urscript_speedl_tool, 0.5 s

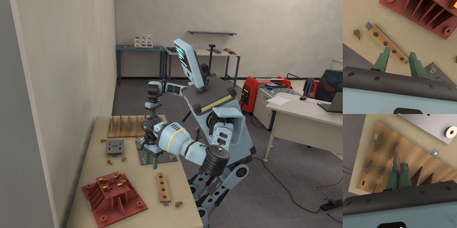R -96 703 1538, 0 100 1, -61 0 -79, 6. L -61 673 945, 0 100 -1, -70 0 72, 44. Base. Camera 1677, 2 40 92, 100 -5 0

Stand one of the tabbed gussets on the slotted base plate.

speedl(in_tool([0.109, 0.181, 0.030, 0.00, 0.01, -0.70]), a=5) # right
rq_move(254) # right
speedl(in_tool([0.000, 0.000, 0.000, 0.00, 0.00, 0.00]), a=5) # left
rq_move(153) # left
set_base([0.000, 0.000, 0.000])
